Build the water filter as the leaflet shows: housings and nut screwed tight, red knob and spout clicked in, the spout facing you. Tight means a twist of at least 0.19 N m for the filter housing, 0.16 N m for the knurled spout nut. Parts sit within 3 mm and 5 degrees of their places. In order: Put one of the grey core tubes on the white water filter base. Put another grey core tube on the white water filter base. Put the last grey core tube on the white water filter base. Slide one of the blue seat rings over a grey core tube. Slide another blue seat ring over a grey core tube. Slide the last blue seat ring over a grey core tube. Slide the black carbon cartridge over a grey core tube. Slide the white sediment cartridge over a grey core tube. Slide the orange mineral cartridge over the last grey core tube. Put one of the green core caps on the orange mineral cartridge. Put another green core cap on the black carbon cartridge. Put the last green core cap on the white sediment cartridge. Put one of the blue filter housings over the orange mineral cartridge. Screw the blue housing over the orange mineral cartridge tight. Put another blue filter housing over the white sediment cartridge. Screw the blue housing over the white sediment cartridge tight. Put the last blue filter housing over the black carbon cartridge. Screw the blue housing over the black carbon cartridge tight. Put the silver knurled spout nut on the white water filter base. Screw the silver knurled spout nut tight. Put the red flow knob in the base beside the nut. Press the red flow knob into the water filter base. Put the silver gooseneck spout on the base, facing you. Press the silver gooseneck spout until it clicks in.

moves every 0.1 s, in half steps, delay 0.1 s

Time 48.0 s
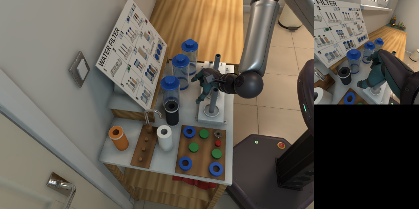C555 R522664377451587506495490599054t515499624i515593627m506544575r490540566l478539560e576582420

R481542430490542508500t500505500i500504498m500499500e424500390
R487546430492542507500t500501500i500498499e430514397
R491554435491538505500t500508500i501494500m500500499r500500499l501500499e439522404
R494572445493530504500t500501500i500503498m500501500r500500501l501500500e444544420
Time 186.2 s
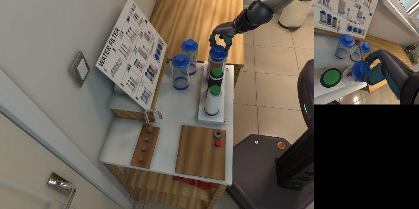C555 R551660429499600500440499580035t514521624i524571625m506571625r490543556l478542551e618536391

R501500496499636498500
R501500496499638498500
R501500496499640498500
R501500496499638498500
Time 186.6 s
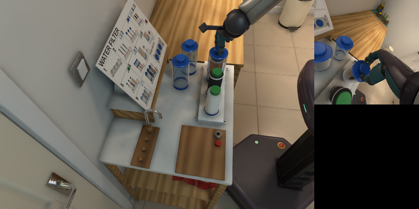C555 R551660429499600501516500599035t515521624i524571625m506571625r490543556l478542551e607539392

R501500496500638500500
R501500496498638501500
R501500496498632501500
R501500497498616501500
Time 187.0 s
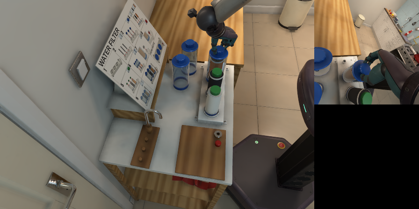C555 R551660428500600501583500556035t515521624i524571625m506571625r490543556l478542551e594547398

R501500497500592500500t502514497i499493498m500493498
R501500497500564500500t500501500i500499500m500499500
R501498497500538500500t500498500i500502500m500502500
Rt499496500i500504500m500504500
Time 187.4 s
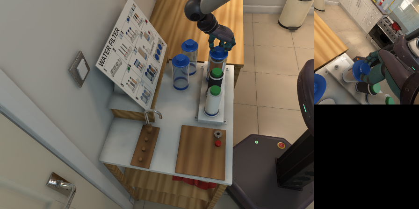C555 R551660428500600501600500506037t516520624i524572625m506572625r490543556l478542551e589553403

R502500499498500501500t499492500i499509500m500509500r500499502l500499501
R502500499498484501500t500492500i499510500m500509500r500498504l501498503
R502500499500464500500t500495500i500506500m500506500r501497505l501498506
R502498499500438500500r500499506l500499504
